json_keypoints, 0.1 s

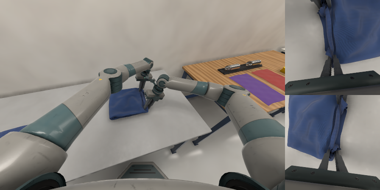R 555 -35 820, -9 36 -93, 25 -90 -37, 22. L 748 16 818, -5 20 -98, -25 95 21, 9. Base. Head 0 48. Camera 134 -2 1434, 67 0 -75, 0 -100 0
{"right": {"points": [566.7, -77.5, 931.1, 550.3, -16.0, 827.3, 560.6, -53.4, 811.9]}, "left": {"points": [753.9, -8.8, 935.6, 744.1, 29.1, 821.3, 751.3, 1.9, 815.3]}, "base": [0.0, 0.0, 0.000], "head": [-0.001, 0.838]}

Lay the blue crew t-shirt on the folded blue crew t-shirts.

{"right": {"points": [565.8, -75.4, 927.1, 550.2, -17.0, 822.0, 558.7, -48.1, 809.2]}, "left": {"points": [753.9, -8.1, 931.6, 744.6, 27.9, 816.8, 751.0, 3.4, 811.5]}, "base": [0.0, -0.1, 0.000], "head": [-0.001, 0.835]}
